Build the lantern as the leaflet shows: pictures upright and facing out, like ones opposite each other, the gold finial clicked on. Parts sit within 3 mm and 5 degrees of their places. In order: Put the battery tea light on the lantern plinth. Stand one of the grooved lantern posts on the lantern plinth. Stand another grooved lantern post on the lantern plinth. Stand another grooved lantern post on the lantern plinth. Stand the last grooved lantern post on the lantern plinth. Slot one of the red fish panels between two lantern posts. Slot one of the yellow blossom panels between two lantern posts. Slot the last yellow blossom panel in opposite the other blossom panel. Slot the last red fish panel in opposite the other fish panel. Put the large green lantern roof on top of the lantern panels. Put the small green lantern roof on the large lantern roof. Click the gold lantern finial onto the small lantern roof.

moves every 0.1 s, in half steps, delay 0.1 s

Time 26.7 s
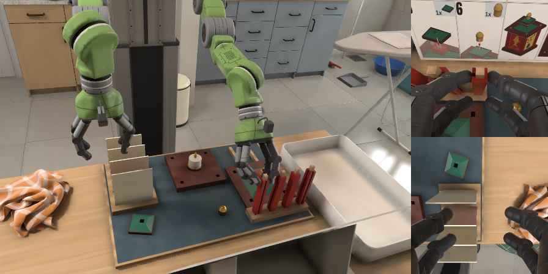C536 R449615394500600500406500466062t518461647i518539647m482539646r482461647e429570467 L542634395519576439405499469016t518516646i518484647m482485646r482515646e515582510

Lm500504500r500496500
Lm500504500r500496500
Lt500501500m500504500r500496500
Lm500504500r500496500
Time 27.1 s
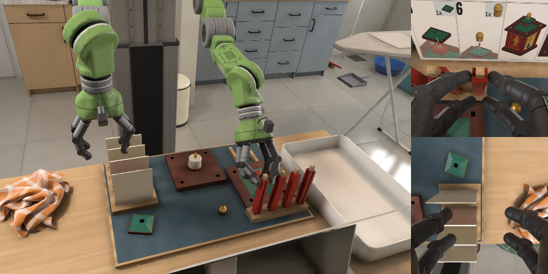C536 R449615394500600500406500466062t518461647i518539647m482539646r482461647e429570467 L542634395519576439405499469018t518517646i518483647m482490646r482510646e515582510

Lm500505500r500495500
Lm500502500r500498500
Lt500492498i500512496m500511495r500489495
Lt500498500i500503500m500503500r500497500
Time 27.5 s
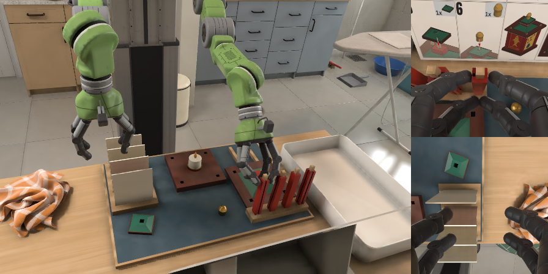C536 R449615394500600500406500466062t518461647i518539647m482539646r482461647e429570467 L542634395519576439405499469018t518518646i518483646m482493647r482507647e515582510

Li500501500m500502499r500498499
Lt500493497i500511496m500513494r500487494
Lt500485493i500523489m500524486r500476486
Lt500481491i500527486m500528483r500472483
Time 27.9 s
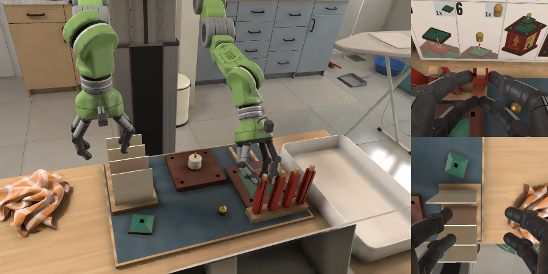C536 R449615394500600500406500466062t518461647i518539647m482539646r482461647e429570467 L542634395520576439405499469013t518516646i518486646m482494646r482506646e515582510

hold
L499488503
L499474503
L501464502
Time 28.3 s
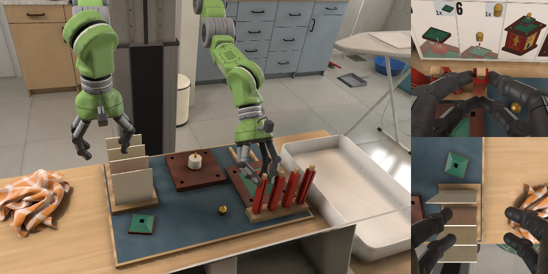C536 R449615394500600500406500466062t518461647i518539647m482539646r482461647e429570467 L542633395520576439405499469012t518515645i518487646m482495646r482505646e515582510

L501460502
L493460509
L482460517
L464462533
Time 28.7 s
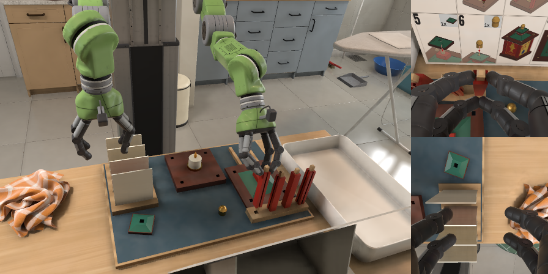C536 R449615394500600500406500466062t518461647i518539647m482539646r482461647e429570467 L541624396520576438405499469000t518508643i518496642m482495646r482505646e515580512

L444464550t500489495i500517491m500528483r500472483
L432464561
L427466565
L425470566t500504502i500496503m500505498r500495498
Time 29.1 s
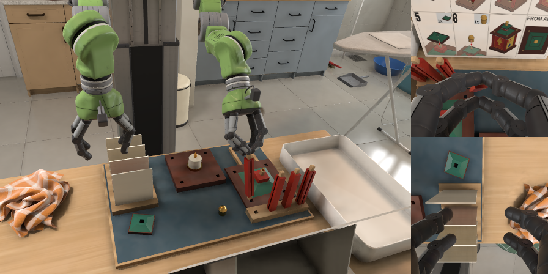C536 R449615394500600500406500466062t518461647i518539647m482539646r482461647e429569467 L529617407520576438405499469000t519508643i518497642m482495646r482505646e510581523

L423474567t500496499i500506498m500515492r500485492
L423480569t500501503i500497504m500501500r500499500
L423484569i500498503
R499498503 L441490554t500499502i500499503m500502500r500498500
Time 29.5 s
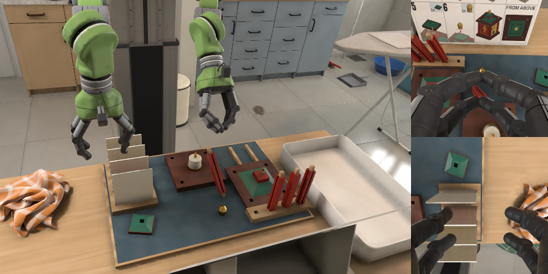C536 R449615394500600500406500466062t518461647i518539647m482539646r482461647e429569467 L512612421520576438405499469000t519509646i518495645m482494647r482506647e507582536

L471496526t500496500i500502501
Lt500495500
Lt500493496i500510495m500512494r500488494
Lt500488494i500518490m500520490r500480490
